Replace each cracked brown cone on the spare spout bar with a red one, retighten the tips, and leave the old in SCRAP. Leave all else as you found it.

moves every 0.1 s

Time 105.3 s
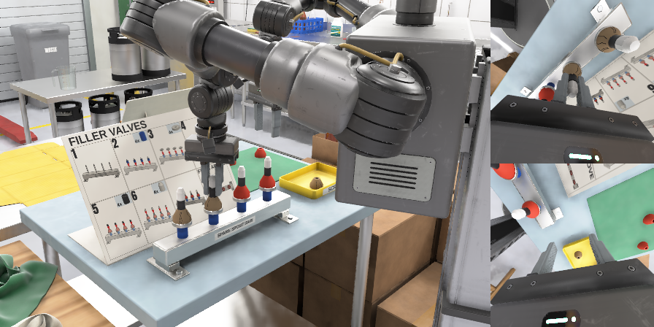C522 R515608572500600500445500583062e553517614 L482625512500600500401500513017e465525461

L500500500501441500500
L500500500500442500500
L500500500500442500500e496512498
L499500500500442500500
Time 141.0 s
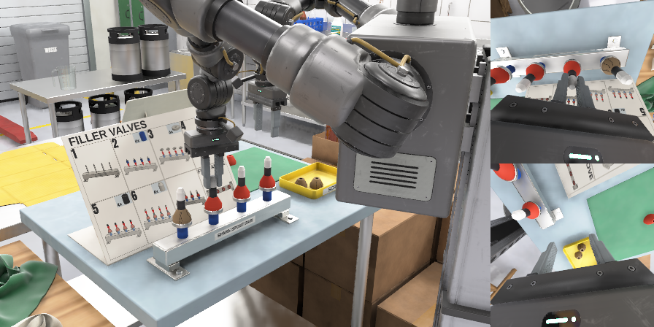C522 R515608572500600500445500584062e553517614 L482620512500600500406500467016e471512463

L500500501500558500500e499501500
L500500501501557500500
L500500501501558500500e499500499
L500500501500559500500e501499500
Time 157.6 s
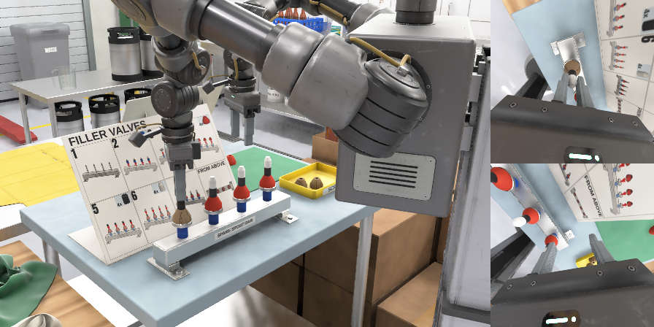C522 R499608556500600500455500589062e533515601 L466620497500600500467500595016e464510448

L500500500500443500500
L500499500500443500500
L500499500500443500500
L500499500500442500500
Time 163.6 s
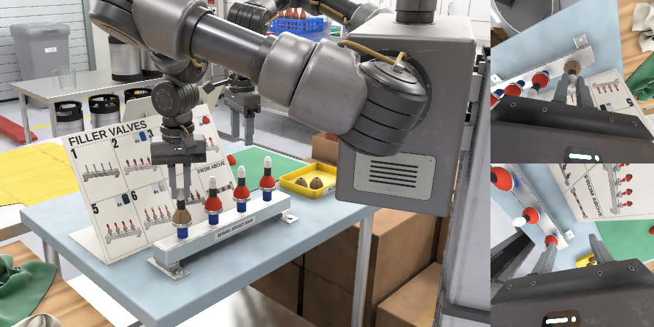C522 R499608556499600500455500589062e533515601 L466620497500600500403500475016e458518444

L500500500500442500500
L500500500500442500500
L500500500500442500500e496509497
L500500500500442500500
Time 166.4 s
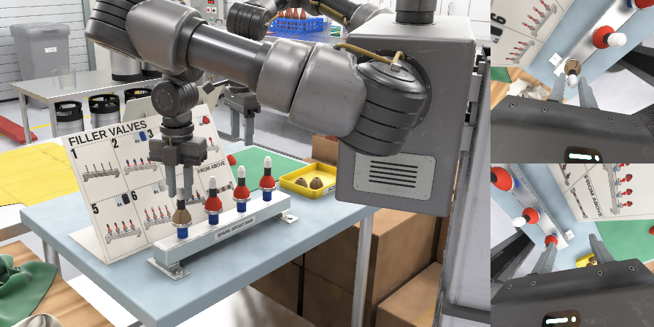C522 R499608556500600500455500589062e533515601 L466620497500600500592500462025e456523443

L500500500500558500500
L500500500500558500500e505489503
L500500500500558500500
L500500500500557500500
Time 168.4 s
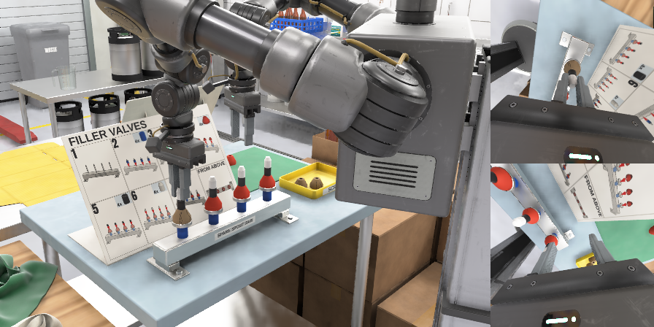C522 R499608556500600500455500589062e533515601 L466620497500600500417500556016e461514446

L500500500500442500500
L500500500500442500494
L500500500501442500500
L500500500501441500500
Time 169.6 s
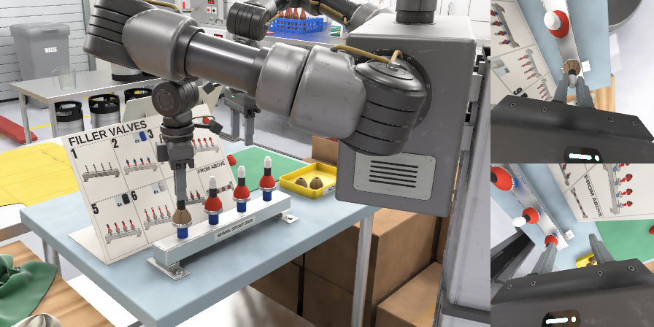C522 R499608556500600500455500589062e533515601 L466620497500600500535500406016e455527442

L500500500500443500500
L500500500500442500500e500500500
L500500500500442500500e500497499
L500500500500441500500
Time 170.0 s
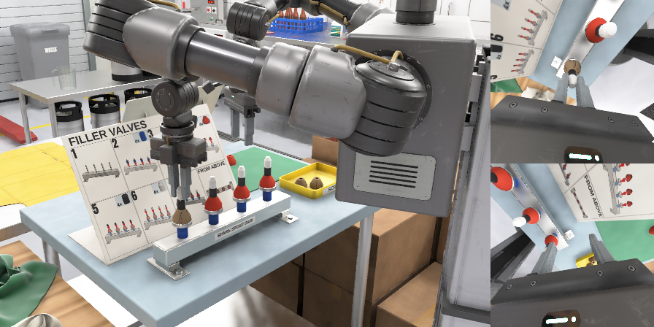C522 R499608556499600500455500589062e533515601 L466620497500600500588500453016e455526442

L500500500500442500500e500500500
L500500500500442500500e501497501
L500500500500442500500
L500500500500441500500
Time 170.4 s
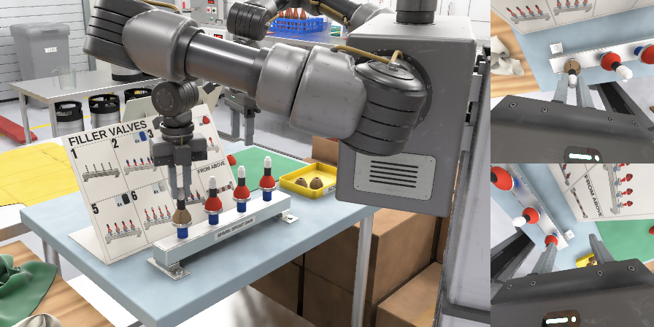C522 R499608556500600500455500589062e533515601 L466619497500600500590500544016e455527441

L500500500500446500500e498508499
L500500500500466500500
L500500500500486500500
hold
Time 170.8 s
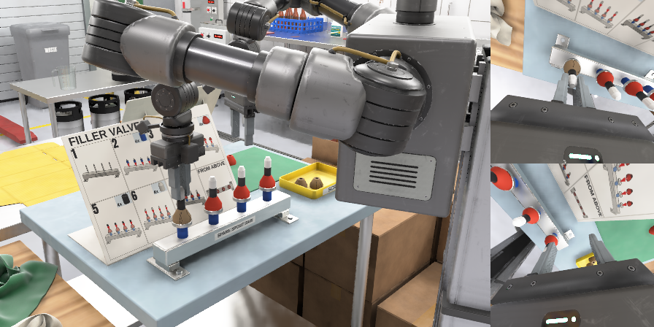C522 R499608556500600500455500589062e533515601 L466619497500600500565500576016e454529441

hold
L500501500500522501515
L500502500500545501509
L500503500500555500500e502492501
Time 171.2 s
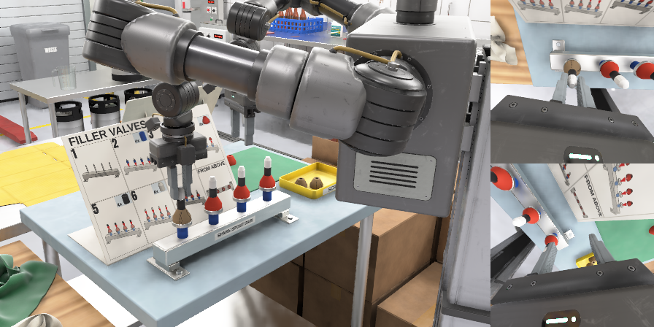C522 R499608556499600500455500589062e533515601 L466620497500600500590500544026e454528441

L500504500500556500500
L500502500500555500500
L500502500500556500500e504490504
L500502500500556500500
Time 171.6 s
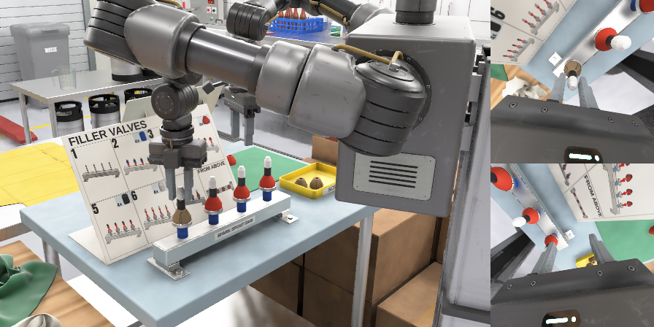C522 R499608556500600500455500589062e533515601 L465621497500600500594500467025e456525442

L500501500500556500500
L501502500500556500500e504491504
L500502500500556501500
L500502500500556501500
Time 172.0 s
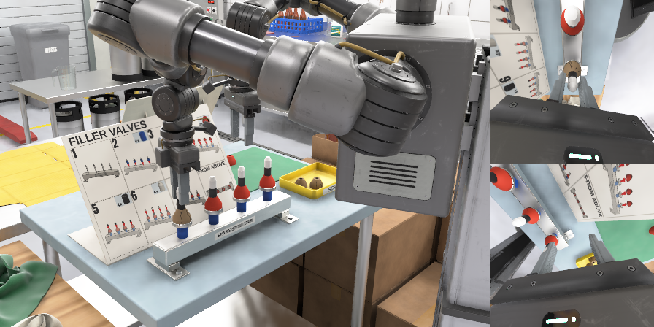C522 R499608556500600500455500589062e533515601 L466622497500600500541500409025e457521444

L500502499500555500500e505490504
L500502499500555500500
L500502500500556500500
L500502500500556500500
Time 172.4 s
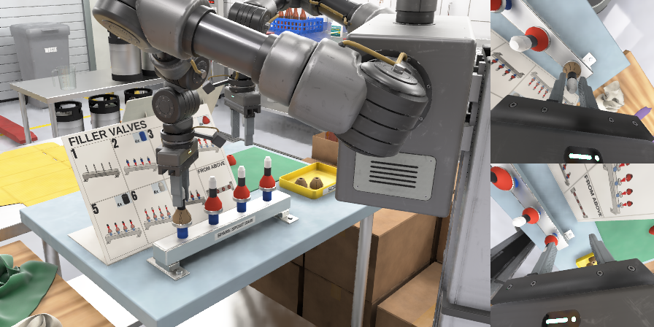C522 R499608556500600500455500589062e533515601 L466623497500600500463500407025e459518446

L500501500500556500500e506490506
L500502500500555500500
L500502500500556500500e502497502
L500502500500556500500
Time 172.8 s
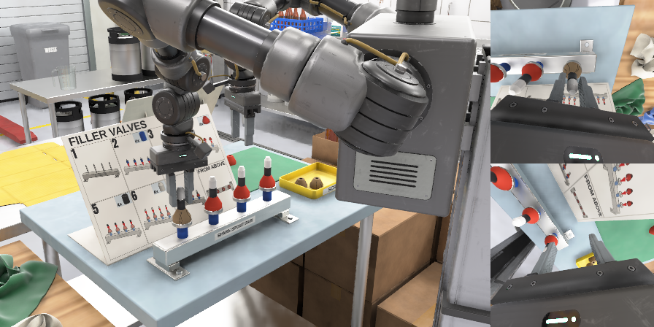C522 R499609556500600500455500589062e533515601 L466624497500600500408500461025e461515448

L500502500500556500500e498504498
L500502500500556500500
L500502499500555500500e498504499
L500502500500555500500
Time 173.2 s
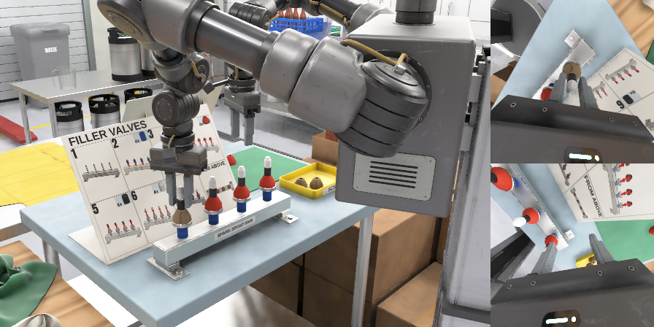C522 R499608556500600500455500589062e533515601 L466625497500600500408500540025e461516448

L501502500500552500500e498503499
L500501500500534500500
hold
hold
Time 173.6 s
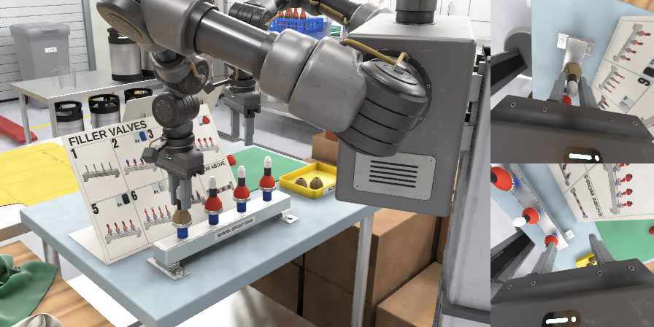C522 R499608556500600500455500589062e533515601 L466625497500600500431500572025e461516448

L500500500500500500483
hold
hold
hold
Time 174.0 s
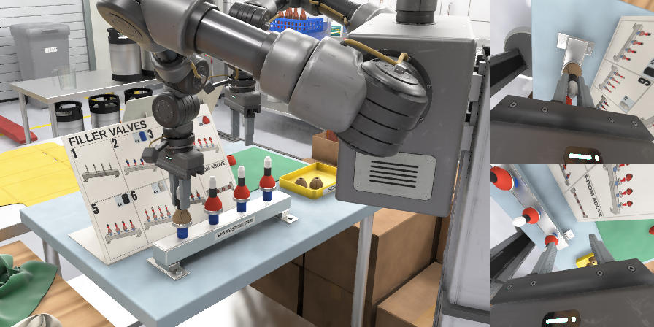C522 R499608556500600500455500589062e533515601 L466625497500600500431500572017e461516448

hold
hold
L500500500500477500500
L500500500500455500500
L500500500500444500500
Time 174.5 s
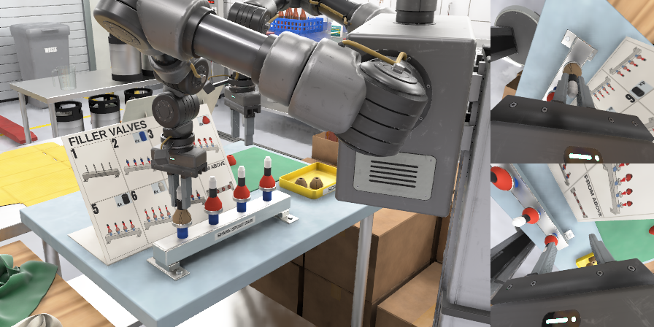C522 R499608556500600500455500589062e533515601 L466625497500600500408500539016e459518447

L500500500500445500500
L500500500500445500500
L500500500500445500500
L500500500500444500500e496509496
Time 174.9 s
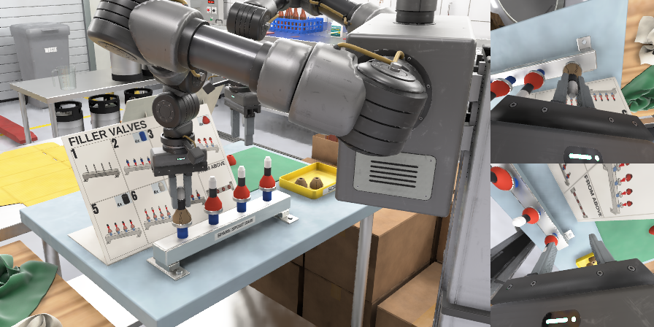C522 R499608556499600500455500589062e533515601 L466625497500600500408500461016e457524445

L500500500500444500500
L500500500500444500500
L500500500500445500500
L500500500500445500500e497508497
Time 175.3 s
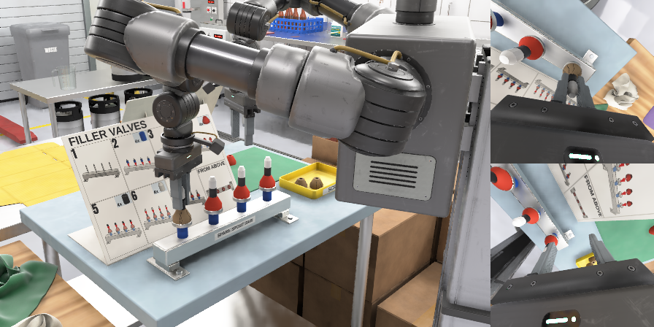C522 R499608556500600500455500589062e533515601 L466625497500600500464500407016e455528443

L500500500500444500500
L500500500500444500500
L500500500500445500500
L500500500500445500500e500499500
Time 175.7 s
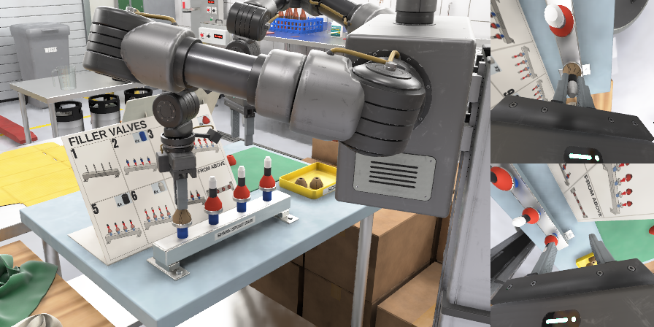C522 R499608556500600500455500589062e533515601 L466625497500600500541500409016e454532442

L500500500500444500500
L500500500500444500500e499500498
L500499500500444500500e500497499
L500499500500444500500e501496501
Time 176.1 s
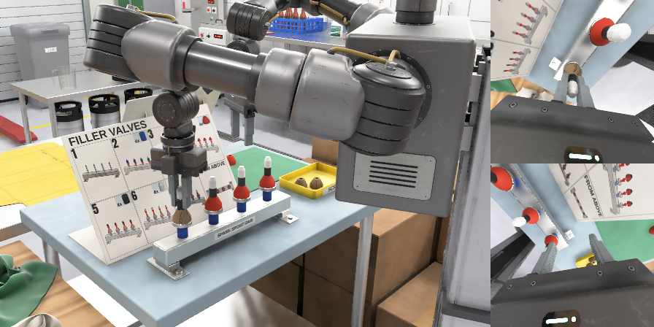C522 R499608556500600500455500589062e533515601 L466625497500600500594500467016e454531442

L500499500500444500500
L500498500500444500500e500498499
L500498500500444500500e501497501
L500499500500445500500
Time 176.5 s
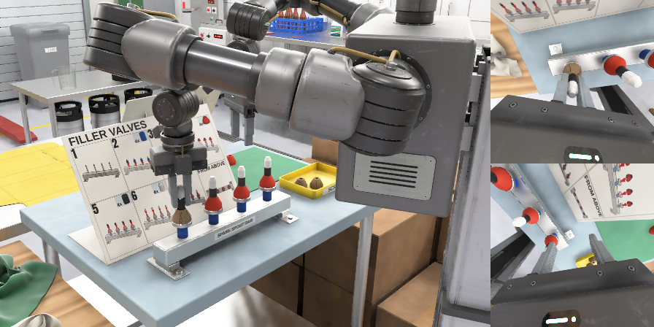C522 R499608556500600500455500589062e533515601 L466625497500600500593500536016e454531442

L500499500500448500500
L500500499500467500500e499504499
hold
L501500500500498500500
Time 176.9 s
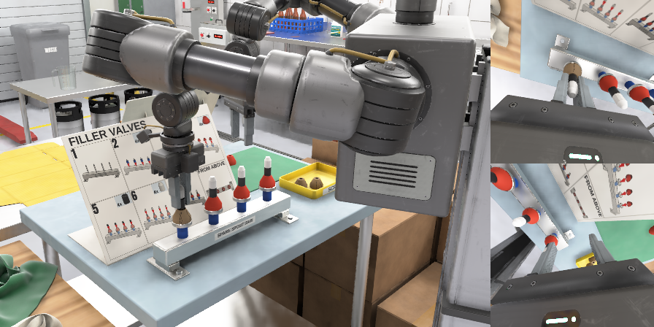C522 R499608556500600500455500589062e533515601 L466624497500600500565500576016e454533442

hold
hold
L500494500500502500500
L500488500500503500500
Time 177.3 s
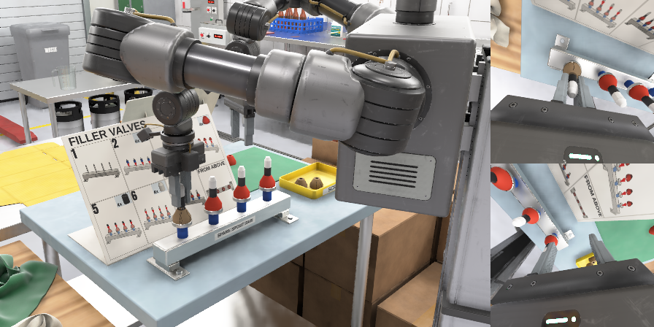C522 R498609556500600500455500589062e533515601 L466623497500600500566500575016e454532442

L500480500500506500500e504479499
L500474499500510500500e506470497
L499471495500512500500e506468492
L498473489500513500500
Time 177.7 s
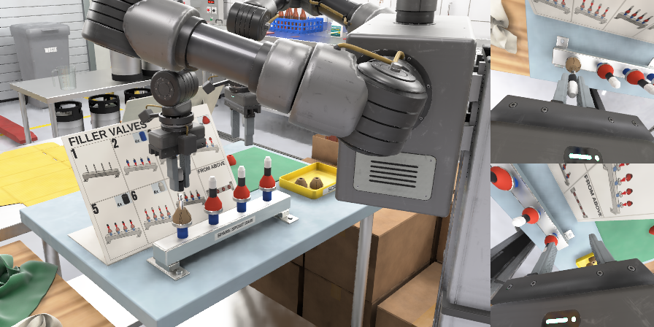C522 R499609556500600500455500589062e533515601 L465614496500600500574500567016e456522440

L496479478500510500500
R499500498 L493486467500507500500
R496500493 L491493457
R492499485 L490498451e494496452
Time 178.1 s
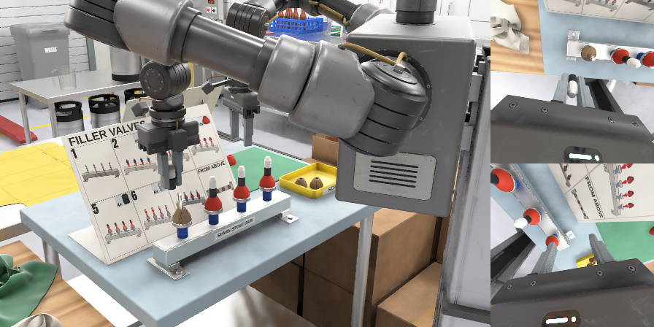C522 R498609555500600500455500589062e532515600 L462607481499600500581500558016e454517427

R486499474 L489500448e496498450
R481499463 L489500448e499498450
R476500455 L490500449
R474500451 L490500450
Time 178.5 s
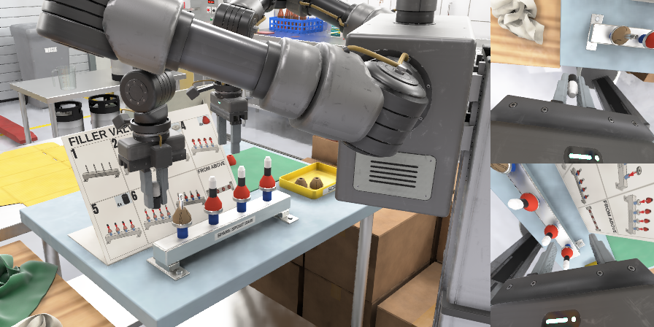C522 R489608539500600500455500589062e522515589 L458608460500600501581500558016e453516405

R473500449 L491500454
R473499449e472500452 L492500461
R473499449e475500450 L495500473
R473500450e478502450 L497500484
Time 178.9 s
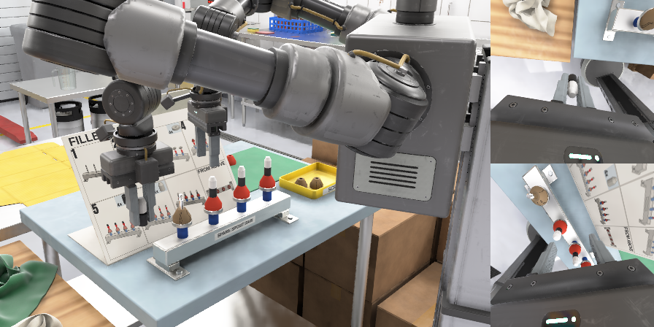C522 R477608518500600500455500590062e509515569 L455608446500600501581500558016e456518389

R474502451e480506450 L499500493
R476505454e483510452 L499500498
R479513461e486514458
R484521470e489517467
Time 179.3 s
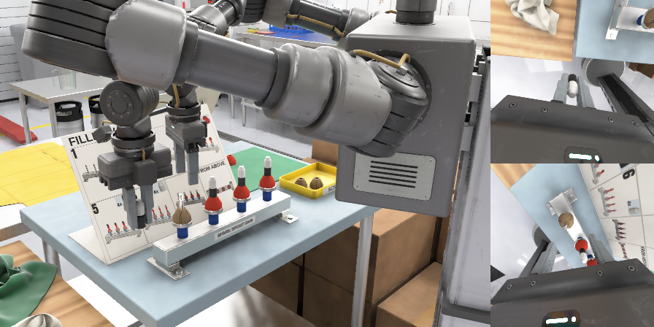C522 R468612500500600500455500589062e502519548 L454608444500600500581500558016e456518387

R491530482e491522480
R496534493e492525490 L501499501
R499534499e494524497
R500530501e495522498
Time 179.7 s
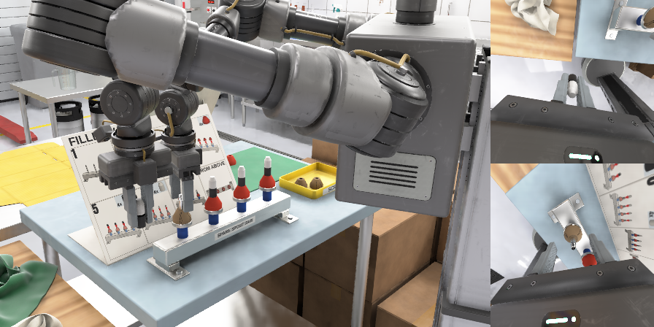C522 R466625497500600500455500589062e498529542 L455608445500600500581500558016e456518387

R500524501e497516500
R500517500
R501511500
R500506500
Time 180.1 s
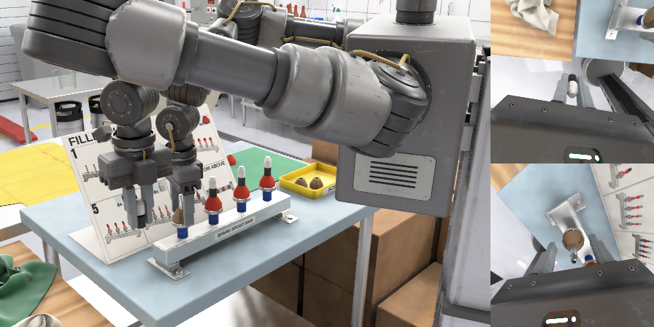C522 R466632496500600500455500589062e497534542 L455608444500600500581500558016e456518387

R500503501
hold
hold
hold
R500500500500500499484
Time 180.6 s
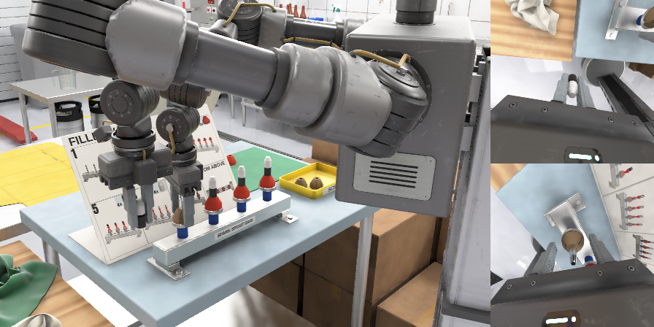C522 R466633497500600500455500589062e497535542 L455608444500600500581500558016e456518387

R499500501500500499463
R499500502500500500500
R500500501
hold
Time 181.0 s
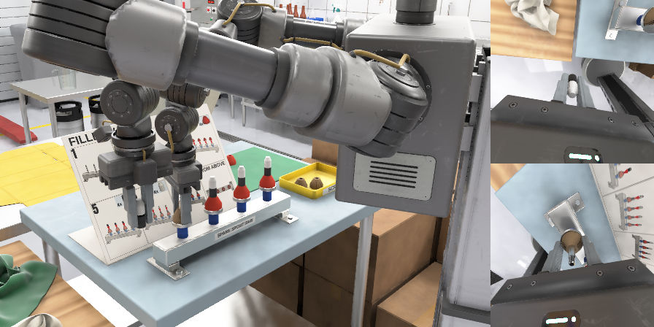C522 R466633497500600500455500589037e497535542 L455608445500600500581500558016e456518387

hold
hold
R500493500
R500485500
R501474501
